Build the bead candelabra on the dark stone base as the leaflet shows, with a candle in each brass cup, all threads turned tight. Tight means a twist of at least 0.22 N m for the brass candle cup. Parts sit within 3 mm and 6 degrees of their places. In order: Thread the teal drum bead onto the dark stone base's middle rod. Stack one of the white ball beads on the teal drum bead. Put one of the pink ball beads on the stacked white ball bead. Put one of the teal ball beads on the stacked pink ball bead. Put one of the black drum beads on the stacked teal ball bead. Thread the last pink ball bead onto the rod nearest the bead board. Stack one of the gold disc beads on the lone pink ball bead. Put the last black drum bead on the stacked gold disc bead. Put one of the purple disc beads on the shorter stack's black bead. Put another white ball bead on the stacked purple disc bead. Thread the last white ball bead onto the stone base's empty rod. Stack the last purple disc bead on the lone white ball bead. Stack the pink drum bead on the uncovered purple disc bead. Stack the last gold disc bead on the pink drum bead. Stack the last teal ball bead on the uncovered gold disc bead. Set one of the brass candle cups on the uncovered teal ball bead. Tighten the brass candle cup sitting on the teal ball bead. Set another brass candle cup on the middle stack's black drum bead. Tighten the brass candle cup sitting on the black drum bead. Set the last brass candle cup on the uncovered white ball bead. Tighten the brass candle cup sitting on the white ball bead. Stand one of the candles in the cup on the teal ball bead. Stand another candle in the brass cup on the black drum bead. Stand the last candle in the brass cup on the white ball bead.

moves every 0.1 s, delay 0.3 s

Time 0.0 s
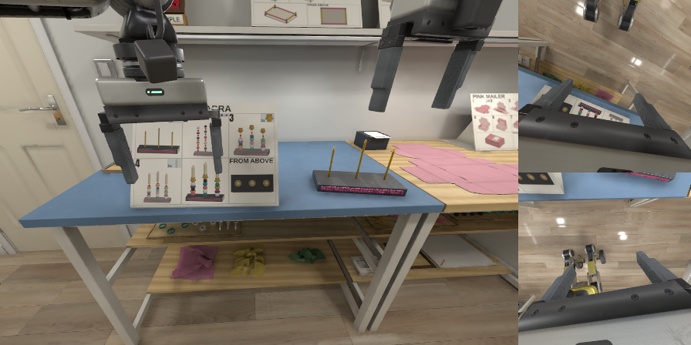C526 R560512321500600499596500526110e601485268 L473535312500600500404500473110e421493264 E485526

hold
R500499500 L500499500
R500495500e500495500 L500495500e500495500
R500490500e500489500 L500489500e500489500
R500485500e500484500 L500485500e500484500
R500481500e500481500 L500481500e500481500
R500476500e499479500 L500477500e501479500
R500474500e498478500 L500474500e501479500
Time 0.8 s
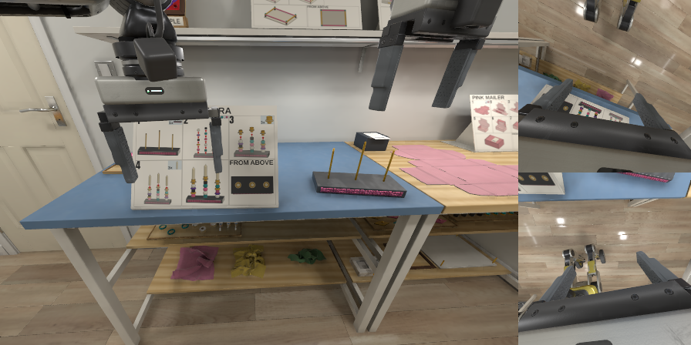C526 R560512321500600499596500526110e601485268 L473535312500600500404500473110e421493264 E485526

R500478500e499479500 L500477500e501479500
R500481500e500480500 L500481500e500480500
R500481500e500480500 L500481500e500480500
R500479500e500480500 L500480500e500480500
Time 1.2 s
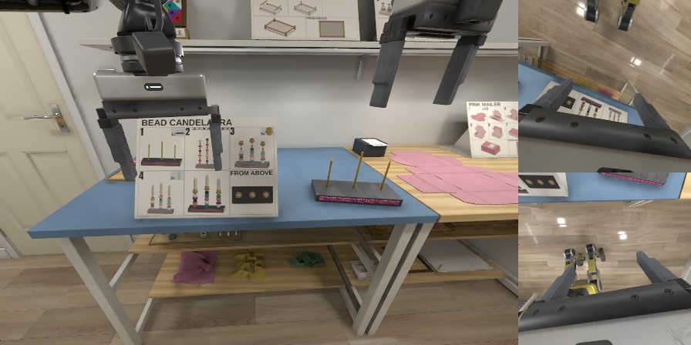C526 R560510321500600500596500526110e600484268 L473533312500600500404500473110e422492264 E485526

R500479500e500480500 L500479500e500480500
R500481500e500480500 L500480500e500480500
R500480500e500480500 L500480500e500480500
R500480500e500480500 L500481500e500480500
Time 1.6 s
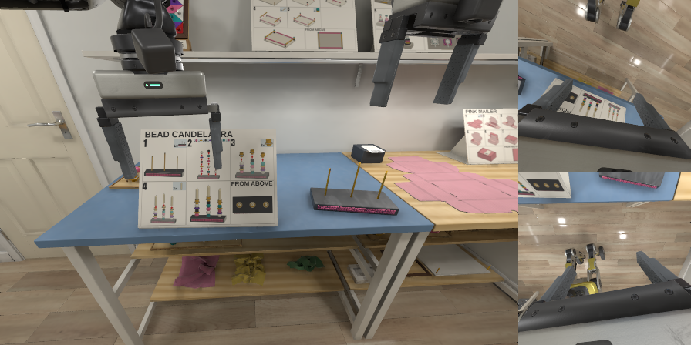C526 R560510321500600499596500526110e600484268 L473533312500600500404500473110e422492264 E485526

R500480500e500480500 L500481500e500480500
R500482500e501480500 L500481500e500480500
R500480500e500480500 L500479500e500480500
R500480500e500480500 L500481500e500481500
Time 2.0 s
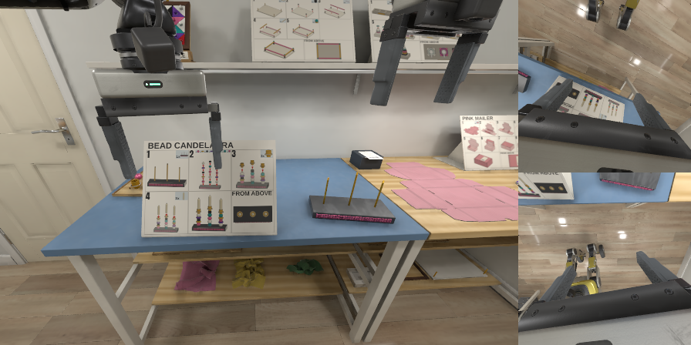C526 R560510321500600499596500526110e600484268 L473533312500600500404500473110e422492264 E485526

R499481500e500481500 L500482500e500481500
R500481500e500481500 L500481500e500481500
R500481500e501481500 L500481500e500481500
R500481500e501480500 L500481500e500480500
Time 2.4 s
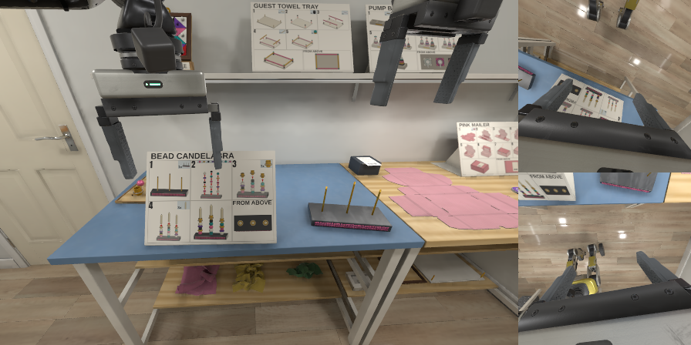C526 R560510321500600499596500526110e600484268 L474533312500600500404500473110e422492264 E485526

R500480500e500480500 L500480500e500480500
R500481500e500480500 L500480500e500480500
R500484500e502481500 L500483500e499481500
R500489500e503485500 L500489500e498484501
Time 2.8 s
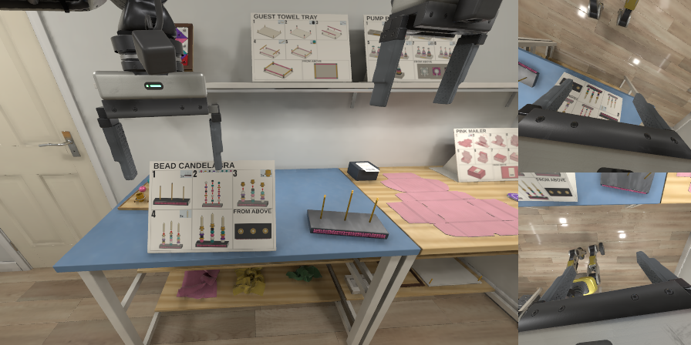C526 R560511321500600499596500526110e600484269 L473533312500600500404500473110e422492264 E485526

R500494500e502492500 L500495500e499492500
hold
hold
hold
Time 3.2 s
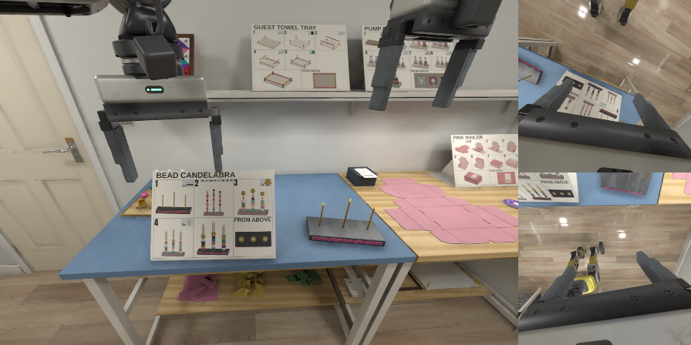C526 R559512321500600500596500526110e601485269 L473535312500600500404500473110e421493264 E485526

L500499500
hold
B502500502
B510500506
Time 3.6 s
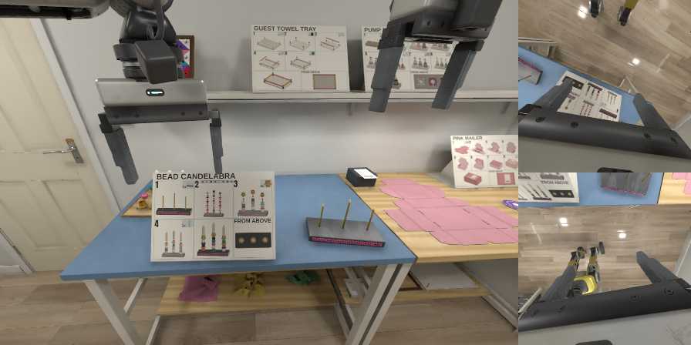C526 R560512321500600499596500526110e601485268 L473535312500600500404500473110e421493264 E485526

B520500512
B531501519
B541501526
B549501531
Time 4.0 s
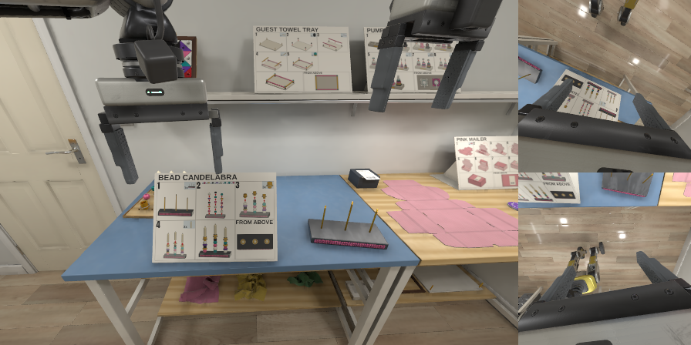C526 R559512321500600500596500526110e601485268 L473535312500600500404500473110e421493264 E485526

R499500502 B555502535
L499500501 B560502538
B563502540
B565502541
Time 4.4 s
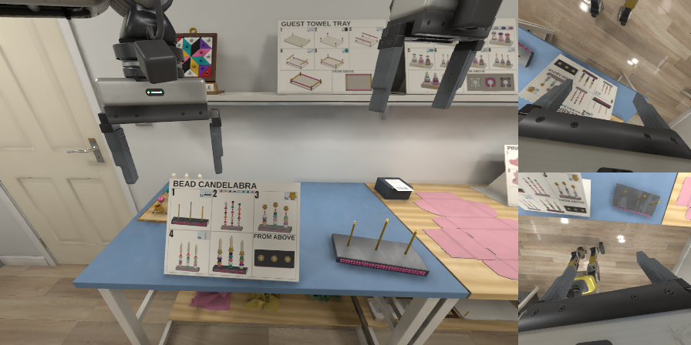C526 R559512321500600500596500526110e602485264 L473535312500600500404500473110e422493262 E485526

B565503541
R499500500 B563503540
B559502538
B554502535
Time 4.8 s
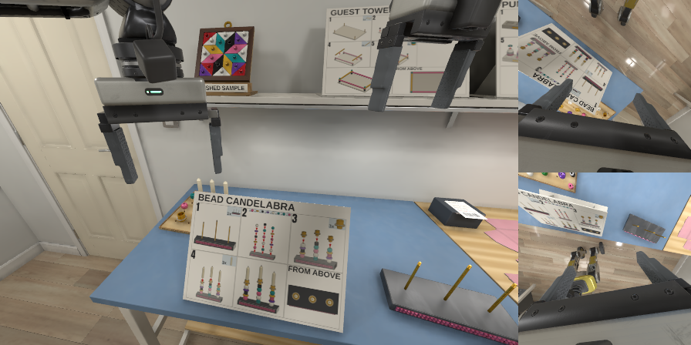C526 R559512321500600499596500526110e602485263 L473535312500600500404500473110e423493262 E485526

B548501530
B540501525
B531501520
B521500514
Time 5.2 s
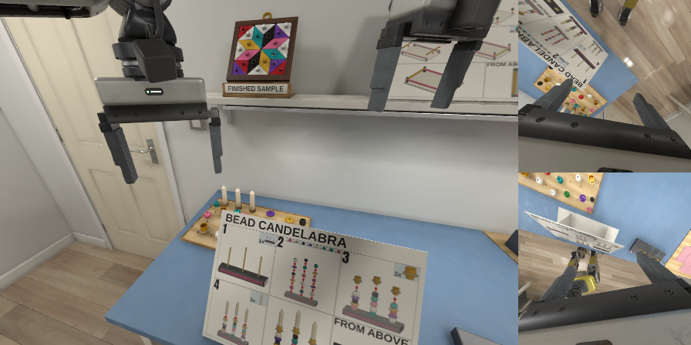C526 R559512321500600499596500526110e602485265 L473535312500600500404500473110e422493262 E485526

R501499497 L501499498 B510500507
B502500499
B499500492
B500500485
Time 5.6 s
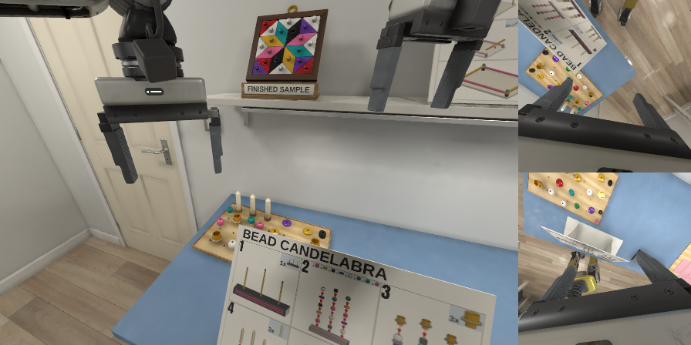C526 R559512321500600499596500526110e601485267 L473535312500600500404500473110e422493263 E485526

B501500479
R501501501 B501500472
L501500500 B501500465
B501500458
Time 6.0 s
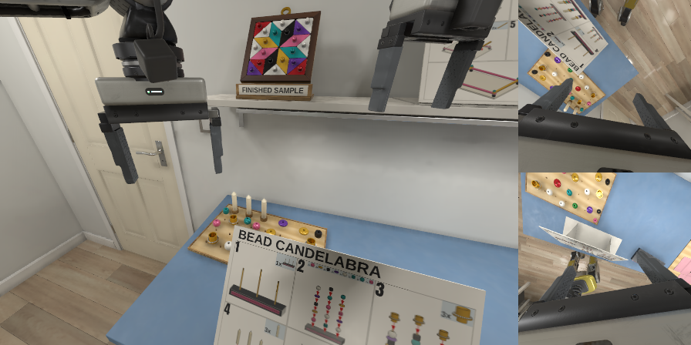C526 R559512321500600500596500526110e600485269 L473535312500600500404500473110e421493263 E485526

B501500452
B501500447
B501500442
R501499499 L501500500 B501500437
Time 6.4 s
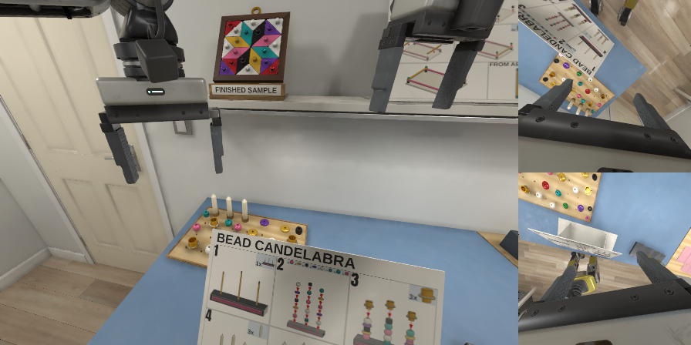C526 R560512320500600500596500526110e600485270 L474535312500600500404500473110e420493262 E485526

B501500432
B502500428
B502500425
B501500423
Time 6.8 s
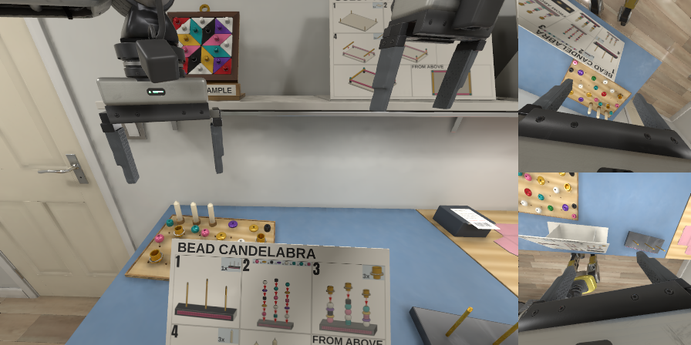C526 R560512320500600499596500526110e600485271 L474535312500600500404500473110e420493262 E485526

B501500421
B501500419
B502500418
B502500418
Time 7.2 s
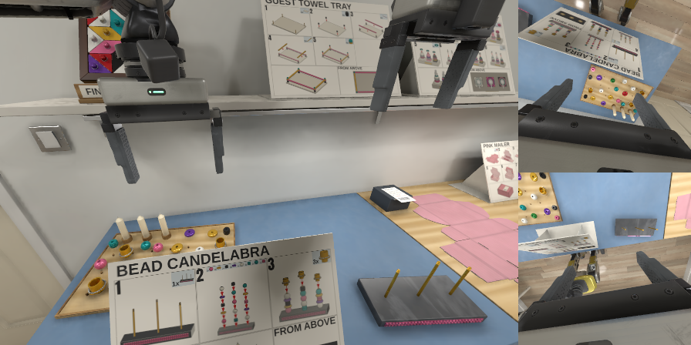C526 R560512320500600499596500526110e599485271 L474535312500600500404500473110e420493261 E485526

B502499419
B501499420
B501500421
B501500424
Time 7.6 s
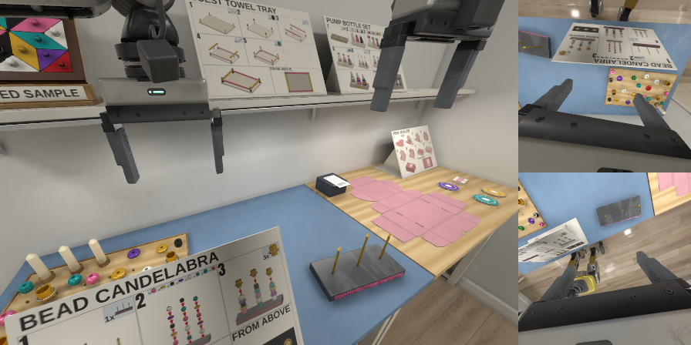C526 R560512320500600499596500526110e599485271 L474535312500600500404500473110e420493261 E485526

B501500427
B501500430
B501500434
R500500500 B501500439
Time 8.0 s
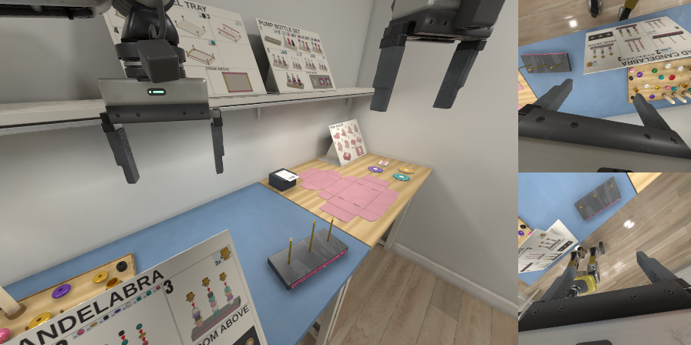C526 R560512320500600500596500526110e600485271 L474535312500600500404500473110e420493262 E485526

B501500444
B501500449
B501500455
R499500500 L499500500 B501500462
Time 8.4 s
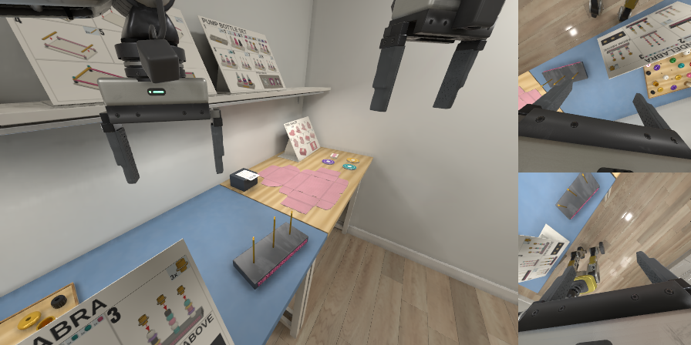C526 R560512320500600500596500526110e600485270 L474535312500600500404500473110e420493262 E485526

B501500468
B500500474
B500500481
R500500500 B500500489
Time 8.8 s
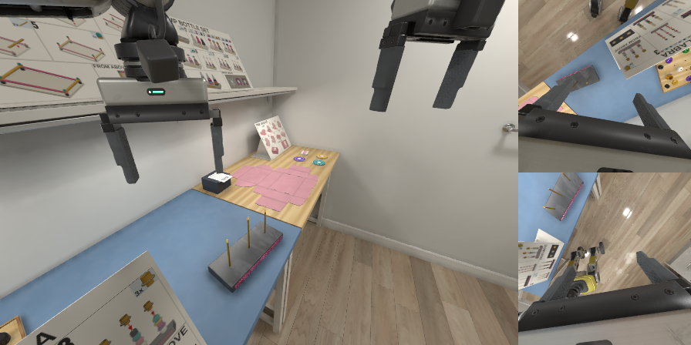C526 R560512320500600500596500526110e600485269 L474535312500600500404500473110e421493263 E485526

R499500501 L499500500
hold
hold
hold
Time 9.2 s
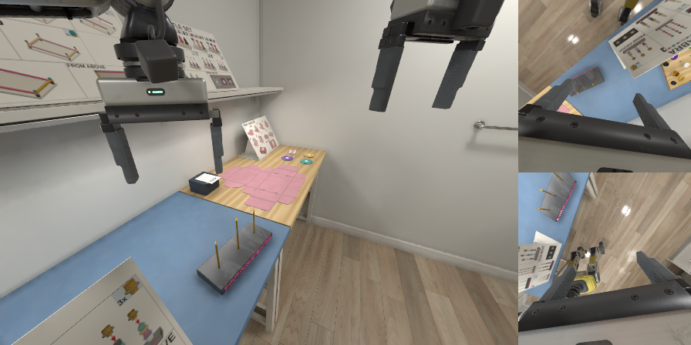C526 R560512321500600500596500526110e601485269 L474535312500600500404500473110e421493264 E485526

hold
E507503
E529510
E561522
E594534
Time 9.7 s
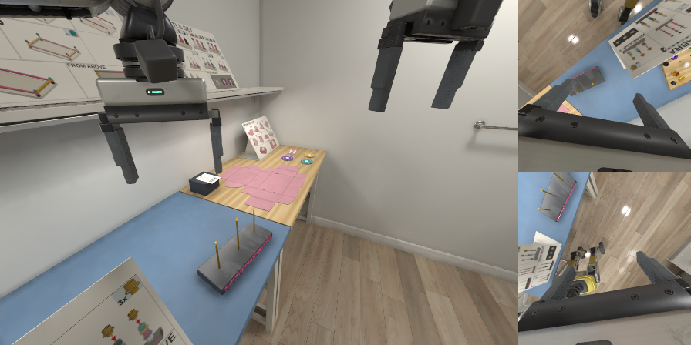C526 R560512321500600499596500526110e601485269 L473535312500600500404500473110e421493264 E485526

E620543
E635548
E637549
E625545
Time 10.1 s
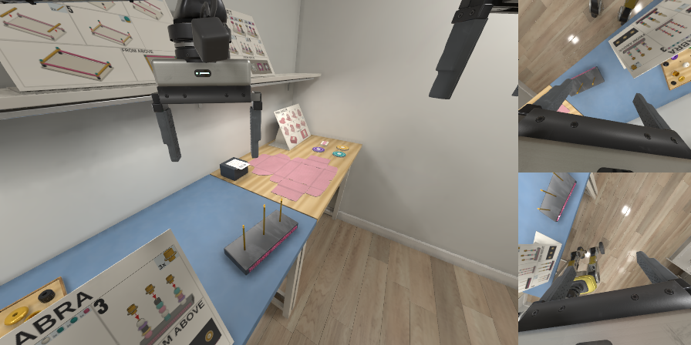C531 R579510307500600499600500505110e607483247 L493533317500600500400500495110e431491281 E497531

E601536
E566524
hold
hold
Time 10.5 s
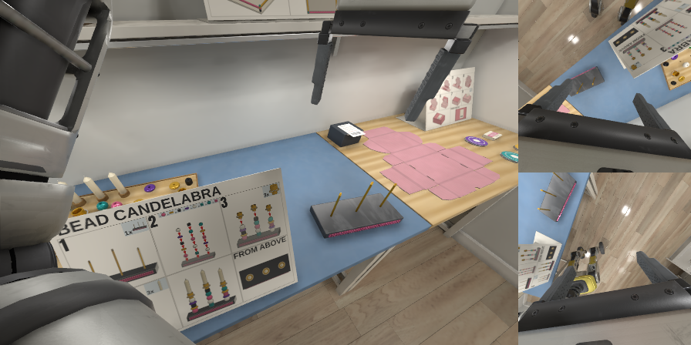C543 R610505253500600499586500448110e601478187 L545528309500600500414500551110e474486314 E531543

hold
hold
hold
hold
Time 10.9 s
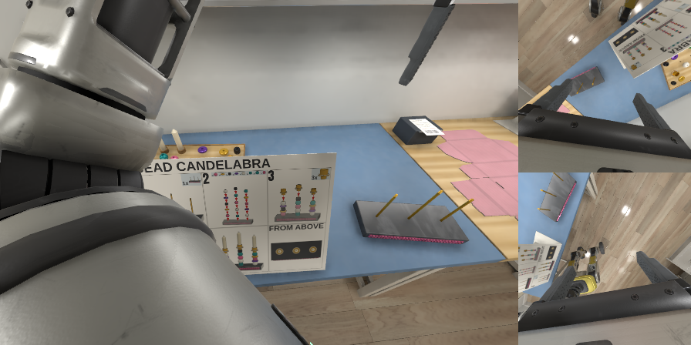C547 R613504229500600500572500430110e590476167 L562526299500600500428500569110e494484319 E544548

L497501502500498500500
L485507510499489501500
L471514519498478502500
L462518525497472502500
L460519527497470501500e456507518
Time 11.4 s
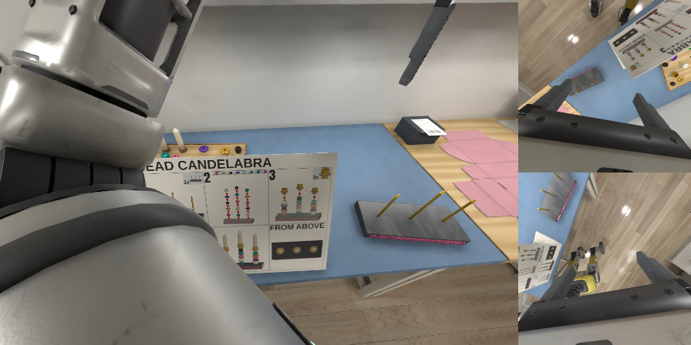C547 R613504229500600500572500430110e589476167 L561527300500600500426500567110e494484320 E544548

L460519527497470501500e454508515
L460519526496470501500e454512513
L460519526496470501500e454515510
L461519527496470500460e453518507
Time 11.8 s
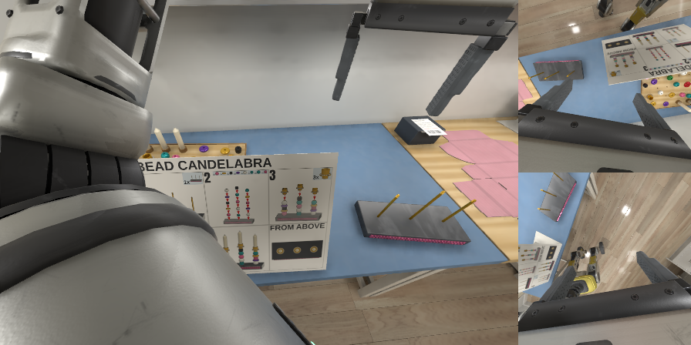C548 R613504229500600500572500430110e589476167 L545535311499600495405500530110e478487328 E544548

L461519526496470500460
L460519526497470500460
L460520526497470499460
L460520525497470499468
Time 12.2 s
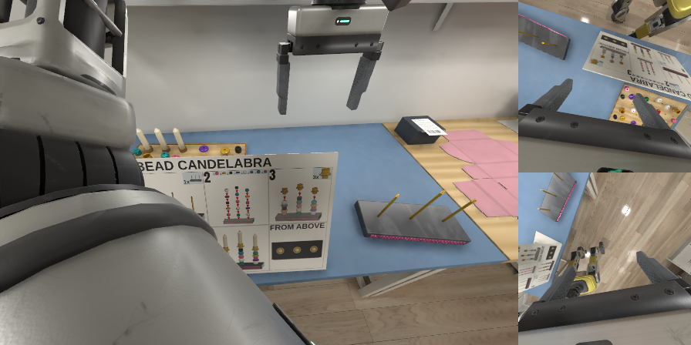C547 R613504229500600500572500430110e589476167 L527544323503599488401501483095e456494333 E544548

L460521524497470499500
L460520524498470498500
L460520524498470498500
L459521523498470498500
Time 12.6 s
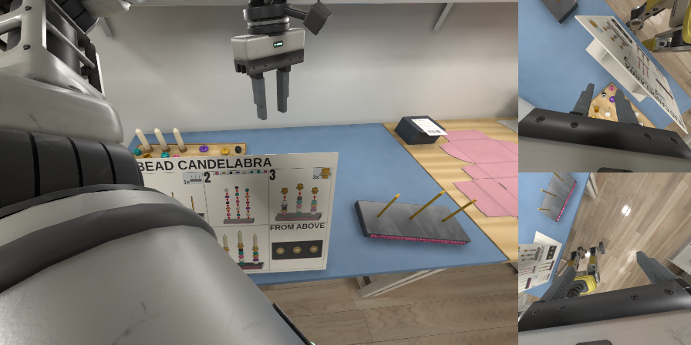C547 R613503229500600500572500430110e589476167 L509553334510598486420500440038e435507333 E544548

L459521523499469497500
L459521523499469497500
L458521523499470497500
L457521523500470497500e481532469
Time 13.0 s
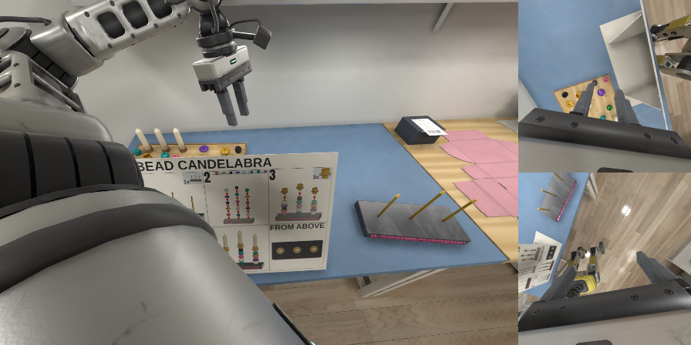C548 R613504229500600500572500430110e589476167 L491562344521597490456500410038e418528326 E544548

L457521522500470498500e484528469
L456521521501470498500e488526470
L456521521502470497500e491523471
L456521521502470497500e493521472
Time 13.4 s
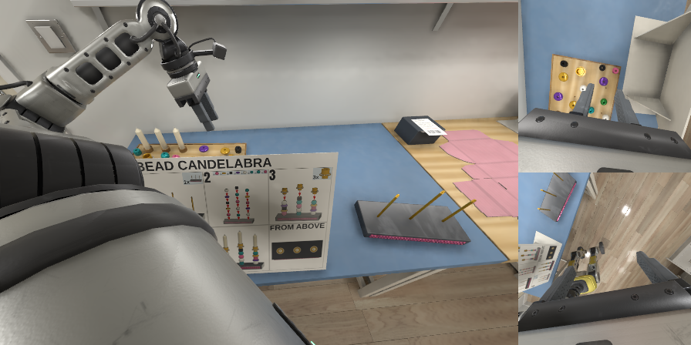C548 R613504229500600500572500430110e589477167 L472572354528596500502499400038e407546313 E544548

L455522520502470497500e496519475
L455522521502469498500e497516477
L454522520502469498500e499513481
L454521520503470498500e500512483
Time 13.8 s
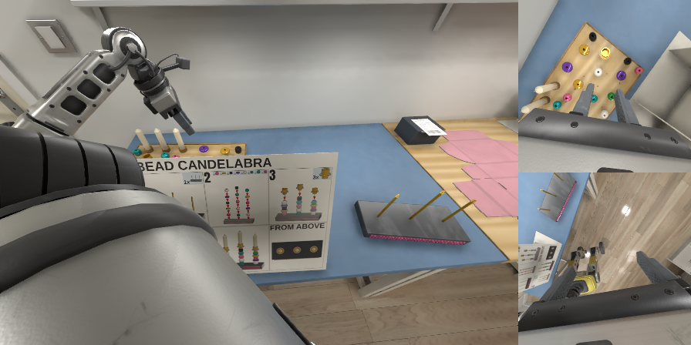C547 R613504229500600500572500430110e589476167 L453581364530594515547500412038e403557300 E544548

L454521520504470498500e501511486
L455521520504470499500e502510490
L460519517503474500500e502508494
L469515514503479500500e502506497
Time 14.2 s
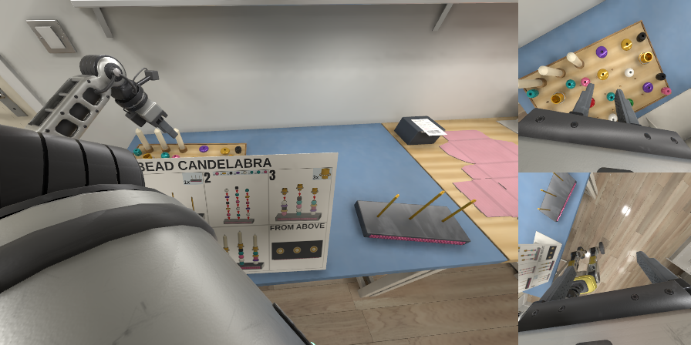C547 R613504229500600500572500430110e589476167 L432592372522593531582499443038e402564291 E544548

L483508508502488500500
L495502503
hold
hold
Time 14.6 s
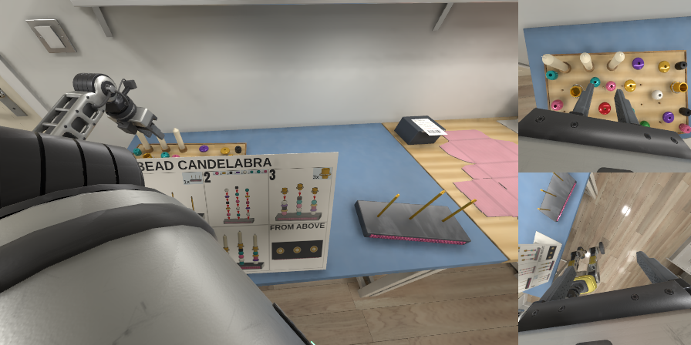C548 R613503229500600500572500430110e589476167 L416599379510591540597500476038e403567287 E544548

L482505502501502500500
L464512503502504500500
L455516503502505499500e501502498
L453517505503505499500e502501504
L457520511503505499500e503497514
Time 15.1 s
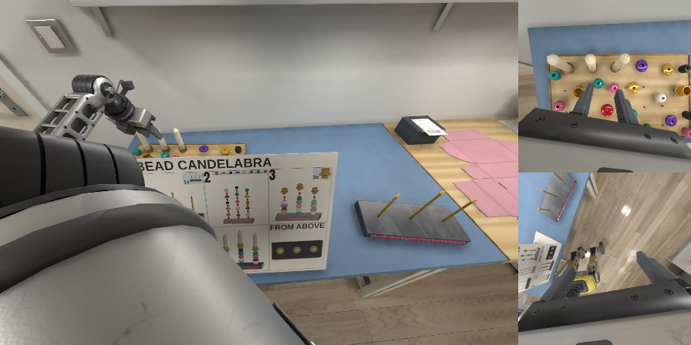C547 R613504229500600500572500430110e589476167 L413600380510591541597500476038e403567287 E544548

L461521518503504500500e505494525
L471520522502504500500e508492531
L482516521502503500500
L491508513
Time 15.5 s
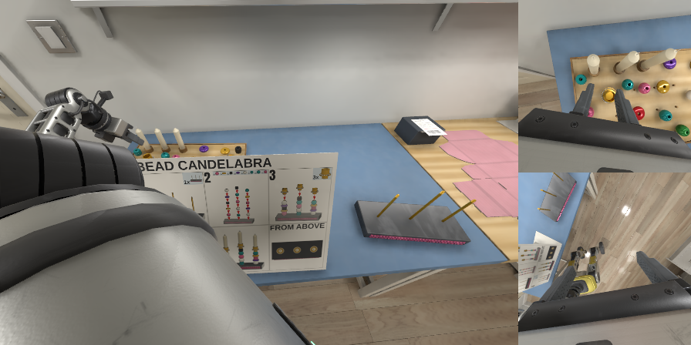C547 R613504229500600500572500430110e589476167 L393608383515589544595499468038e404567290 E544548

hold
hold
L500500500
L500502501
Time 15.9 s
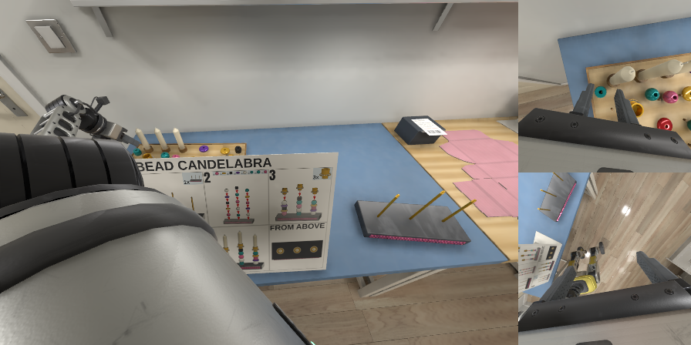C548 R613504229500600500572500430110e589476167 L384615390518587545593500464038e407563301 E544548

L499512501
L498521500
L499524500
L500521500
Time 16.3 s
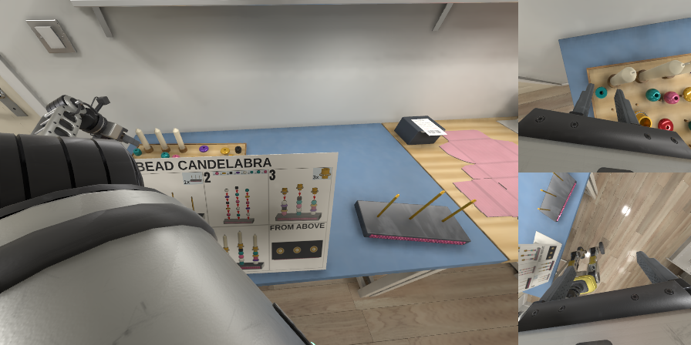C547 R613504229500600500572500430110e589476167 L384615391517587545594500465038e407564301 E544548

L500511500
L500503500
hold
L500500500500500500476
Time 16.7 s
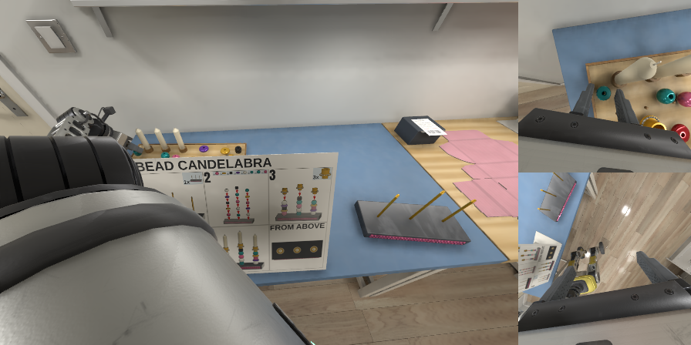C548 R613504229500600500572500430110e589476167 L383625391517587545594500465038e409565304 E544548

hold
hold
hold
hold
